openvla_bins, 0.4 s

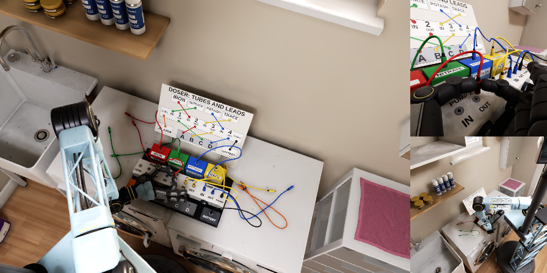R -136 174 1375, 90 -34 27, 42 80 -42, 4, tips 0 -15 158, 30 95 176, 0 12 161, -30 108 171. Base. Camera 1401, 5 -48 -88

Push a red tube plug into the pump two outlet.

128 129 130 127 127 129 0 128 128 128 128 128 128 128 128 128 128 128 128 128 128 128
